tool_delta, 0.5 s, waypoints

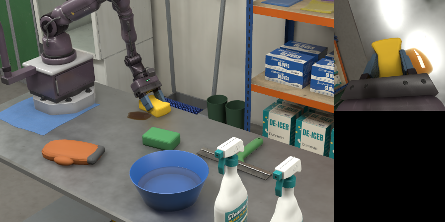R -85 894 1817, 42 76 -49, -77 0 -64, 48. Camera 926, -2 45 89, 100 5 0

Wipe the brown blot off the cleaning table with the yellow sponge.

R496557502500500500498
